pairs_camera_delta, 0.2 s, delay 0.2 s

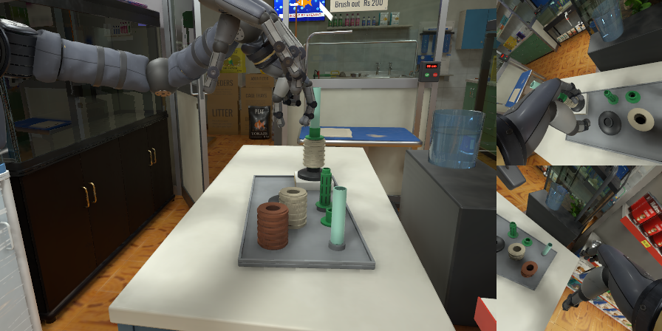R 5 -111 497, 2 96 28, 100 1 -9, 96, tips 15 -12 123, 21 106 124, 4 106 125, -13 107 122, -28 104 102. L 99 -100 795, 1 96 28, -92 12 -37, 42, tips 15 -18 124, 24 -75 125, 6 -75 125, -10 -40 66, -22 -39 60. Camera 337, -2 -96 -28

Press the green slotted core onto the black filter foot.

R: position x=+0 y=+0 z=+0 | L: position x=+64 y=+67 z=-12 rotation rx=+0.0 ry=-10.8 rz=-3.8 grip=-5 thumb thumb_x=+0 thumb_y=-2 thumb_z=+0 index index_x=+1 index_y=+0 index_z=+1 middle middle_x=+0 middle_y=+1 middle_z=+0 ring ring_x=+0 ring_y=+0 ring_z=+1 little little_x=+1 little_y=-1 little_z=+0
